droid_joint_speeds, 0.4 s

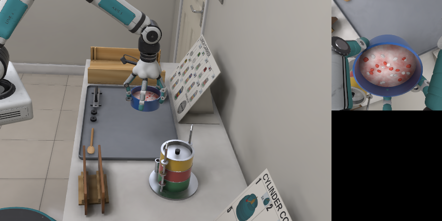R joints 17 23 102 0 55 0, 569 -151 239, 0 0 -100, 96 -29 0, 110, tips 0 -60 147, 112 -36 129, 37 53 149, -37 53 148, -109 -35 131. Torso joints 697. Base. Camera -69 -1286 997, 46 71 -53, 87 -49 9

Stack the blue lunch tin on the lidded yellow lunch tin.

[0.40, 0.12, -0.35, 0.02, 0.23, -0.85, 0.40, 0.000, 0.000, 0.000, 0.000, 0.000, 0.000, 0.000, 0.000, 0.000, 0.000, 0.000, 0.000, 0.000, 0.000, 0.000, 0.000, 0.000, 0.000, 0.000]
